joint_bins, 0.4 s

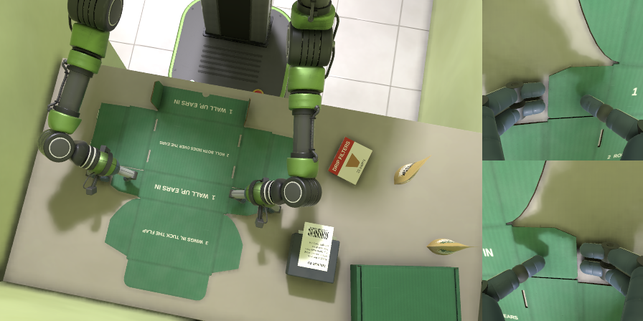R joints 8 26 54 51 -85 71, 635 -185 6, 13 18 -98, 3 -98 -17, 40, tips 0 -29 130, 12 28 130, -12 27 130. L joints 9 26 55 51 -85 71, 632 195 6, 14 -17 -98, -2 -98 17, 40, tips 0 29 129, 12 -28 131, -12 -27 130. Torso joints 669. Base. Camera 768 195 1383, -18 -4 -98, -19 98 0

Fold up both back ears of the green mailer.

122 128 128 129 132 131 80 128 128 128 128 128 128 128 128 128 122 127 131 129 132 133 81 128 128 128 128 128 128 128 128 128 128 128 128 128
